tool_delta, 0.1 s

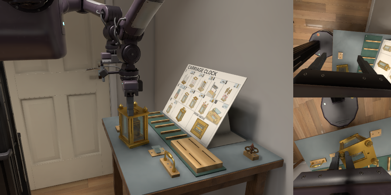R -61 262 713, 0 100 0, -19 0 98, 16. L -153 189 971, 0 100 0, 95 0 33, 91. Base. Camera 411, 0 28 96, 100 0 0

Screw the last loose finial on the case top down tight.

R501501500500500554484 L500500500 B500500500
